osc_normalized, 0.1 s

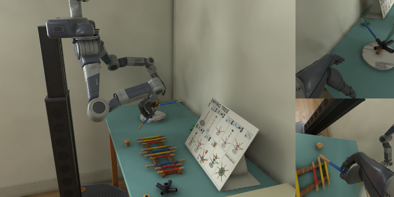R 377 -166 167, 33 22 -92, -65 76 -5, 6, tips 15 36 125, 23 57 125, 6 56 125, -10 42 56, -22 42 51. L 525 394 127, -31 -19 -93, -86 48 19, 96, tips 15 12 123, 21 -106 124, 4 -106 125, -13 -107 122, -28 -104 102. Base. Camera 158 -1484 718, 15 94 -32, 99 -17 -3

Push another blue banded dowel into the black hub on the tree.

[-0.021, 0.100, 0.045, 0.005, -0.064, 0.093, 1.00, 0.000, 0.000, 0.000, 0.000, 0.000, 0.000, 0.000, 0.000, 0.000, 0.000, 0.000, 0.000, 0.000, 0.000, 0.000, 0.000, 0.000, 0.000, 0.000, 0.000, 0.000, -1.00, 0.000, 0.000, 0.000, 0.000, 0.000, 0.000, 0.000, 0.000, 0.000, 0.000, 0.000, 0.000, 0.000, 0.000, 0.000, 0.000, 0.000, 0.000]
